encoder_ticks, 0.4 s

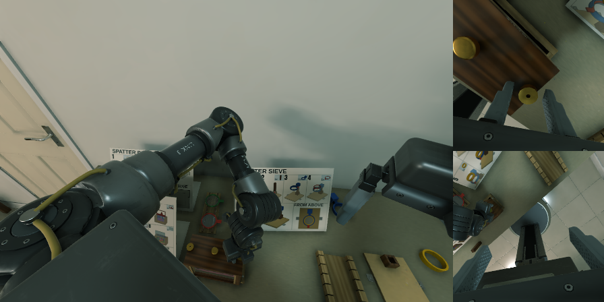R joints 142 16 -86 125 -70 50 -149, 309 -74 567, 0 0 -100, 0 -100 0, 110. L joints 86 10 -121 132 -68 -24 -96, 311 127 144, 0 0 -100, 83 -55 0, 42. Torso joints 874. Base. Head 36 40. Camera 119 49 779, 62 44 -65, 58 -81 0
3658,2227,1075,3470,1251,2617,352,110,3023,2162,674,3545,1273,1779,961,42,874,0,0,2048,2452,2505

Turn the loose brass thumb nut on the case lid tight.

3660,2227,1076,3470,1251,2619,351,110,3134,2155,726,3636,1263,1874,1053,42,873,0,0,2048,2452,2505
